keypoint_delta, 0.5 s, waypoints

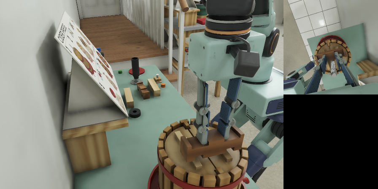R 123 271 324, 0 100 0, -97 0 -25, 32. Base. Camera 1317, -3 50 87, 100 5 0

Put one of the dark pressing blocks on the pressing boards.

R500521500469501492531501508 B500500500
